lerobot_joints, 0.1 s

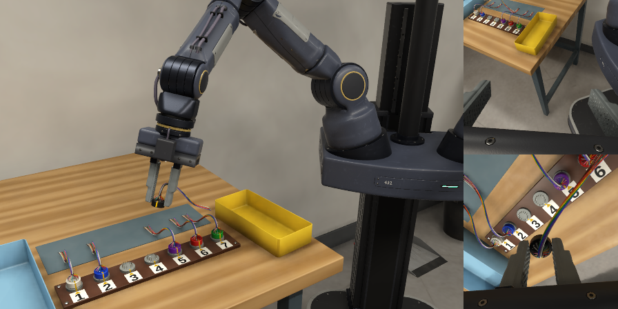R joints 59 31 36 85 -50 48 -8, 480 -545 148, 24 -19 -95, 0 98 -19, 24. L joints -6 18 -8 102 38 77 51, 399 77 307, -17 -81 -57, -92 34 -19, 110. Torso joints 527. Camera 1205 -299 520, -92 -14 -36, -15 99 0
{"right_j1.pos": 59.3, "right_j2.pos": 31.2, "right_j3.pos": 36.0, "right_j4.pos": 85.0, "right_j5.pos": -49.8, "right_j6.pos": 48.2, "right_j7.pos": -8.4, "right_grip.pos": 22, "left_j1.pos": -6.2, "left_j2.pos": 18.3, "left_j3.pos": -7.6, "left_j4.pos": 101.6, "left_j5.pos": 37.6, "left_j6.pos": 76.7, "left_j7.pos": 50.6, "left_grip.pos": 100, "t1.pos": 526.8}

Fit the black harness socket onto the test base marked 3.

{"right_j1.pos": 58.3, "right_j2.pos": 35.8, "right_j3.pos": 37.5, "right_j4.pos": 77.1, "right_j5.pos": -48.8, "right_j6.pos": 56.0, "right_j7.pos": -20.8, "right_grip.pos": 0, "left_j1.pos": -6.2, "left_j2.pos": 18.4, "left_j3.pos": -7.6, "left_j4.pos": 101.6, "left_j5.pos": 37.6, "left_j6.pos": 76.7, "left_j7.pos": 50.6, "left_grip.pos": 100, "t1.pos": 526.8}
